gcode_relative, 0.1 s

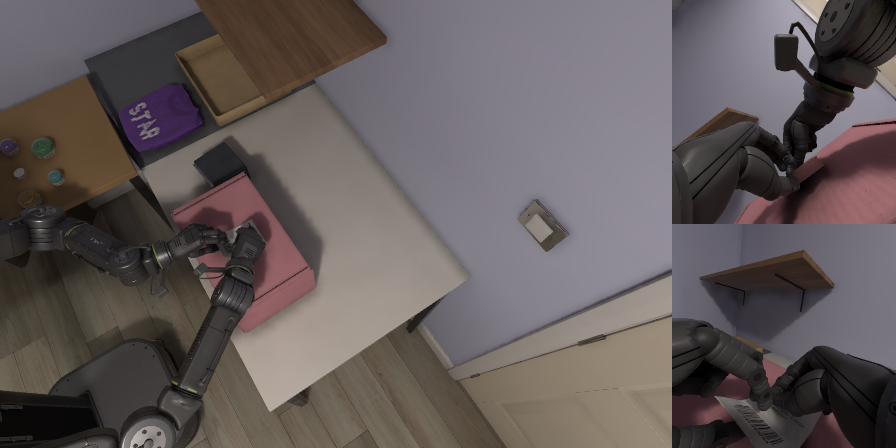R 685 20 189, 3 67 -75, 88 34 34, 0, tips 13 35 104, 20 43 105, 5 41 104, -8 34 51, -18 33 46. L 634 17 204, 71 -14 -69, -69 1 -72, 13, tips 12 -26 105, 19 -52 105, 6 -52 105, -8 -34 56, -18 -33 50. Base. Camera 655 -450 1169, 22 34 -91, 84 -55 0

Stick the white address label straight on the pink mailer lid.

T1 G91 G1 X0.3 Y0.0 Z-2.9
T2 G91 G1 X0.0 Y0.0 Z0.0 A0.0 B0.0 C0.0 S12.9
T2 M100 (thumb) 0.5 -0.2 -1.1
